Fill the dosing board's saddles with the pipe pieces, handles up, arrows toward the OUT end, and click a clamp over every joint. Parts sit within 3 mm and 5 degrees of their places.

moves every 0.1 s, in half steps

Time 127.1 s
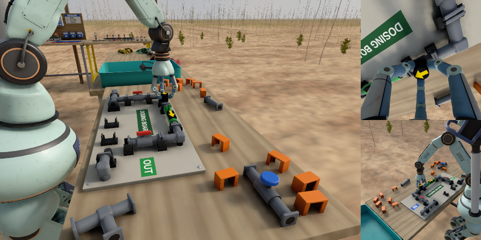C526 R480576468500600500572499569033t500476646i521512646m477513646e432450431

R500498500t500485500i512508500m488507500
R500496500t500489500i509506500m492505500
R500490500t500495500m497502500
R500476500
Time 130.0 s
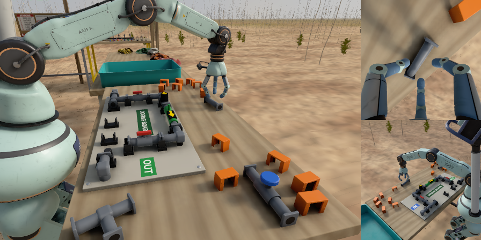C526 R537581484500600500593500538053t500465646i530517646m471517646e464494443

R499542502t500513496i484490494m516491494
R500540500t500495502i506503502m494503502
R500530500i507504503
R500518500
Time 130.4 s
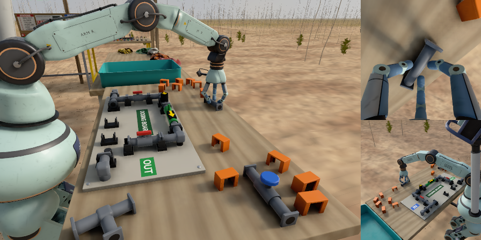C526 R537590484500600500593500538041t500470646i524514645m476514645e466498444

R500510500501498498500
hold
hold
hold
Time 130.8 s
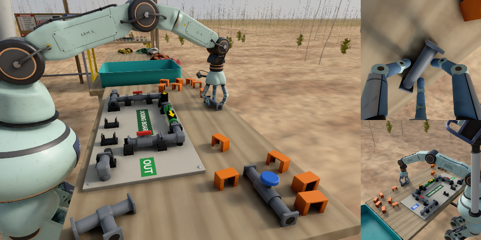C526 R537591484500600501592499539049t500467646i528516647m472516646e466498443

Rt500512502i496498500m504498501
hold
Rt500513500
Rt500511498
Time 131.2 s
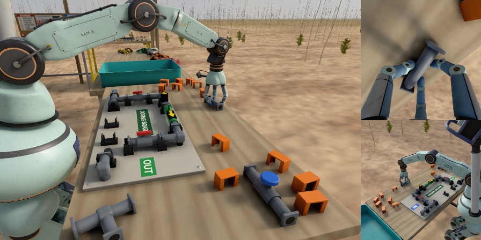C526 R537591484500600501592499539038t500478649i525515647m475515647e466498443

Rt500516495m501499499
Rt500520493i498497499m502497498
Rt500521491i497494498m502494497
Rt500521490i497489497m503490497
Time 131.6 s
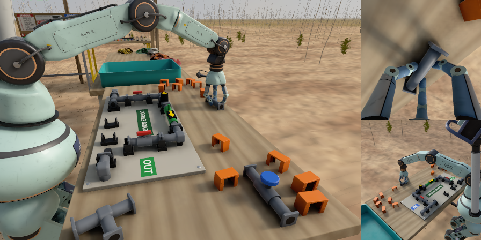C526 R537591484500600501592499539037t500485647i525520647m475520647e466498443

Rt500520489i496483496m503484496
Ri494482495m505482496
hold
hold
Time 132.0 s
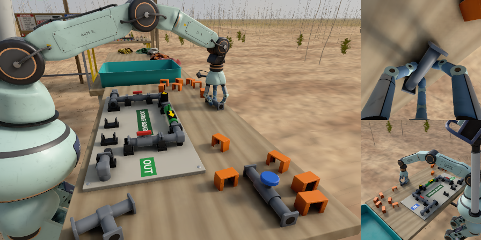C526 R537591484500600501592499539036t500484648i525518646m475518646e466498443

R500496500
R500490500
R500476500
R500462500
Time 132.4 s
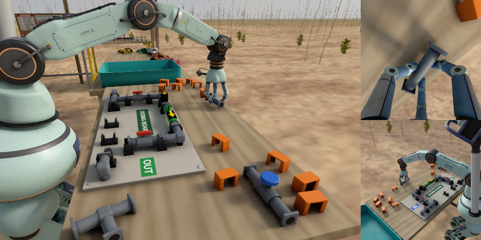C526 R538587484500600501592499539036t500483648i525518646m475517646e465497443

R500452500
R500450500
R500462500
R500476500
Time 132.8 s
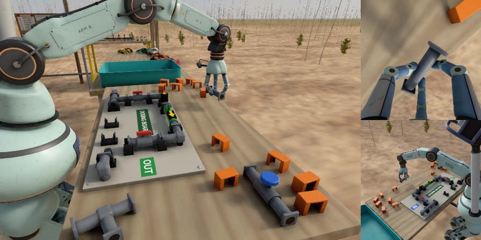C526 R537579484500600501592499539036t500483648i525518646m475517646e464493442

hold
R500496500
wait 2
B498502500
B494507500
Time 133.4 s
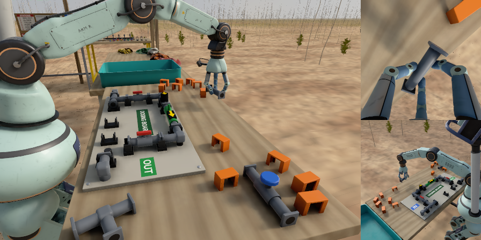C526 R537578484500600501592500539036t500483648i525518646m475517646e463492442

B488515500
R496498502500500500500 B483522499
B479528499
B476531500
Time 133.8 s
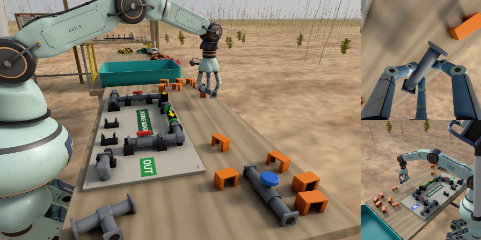C526 R527578488500600501592500538036t500483648i525518646m475517646e453492447

B475532500
B476530499
B479527499
B483522500
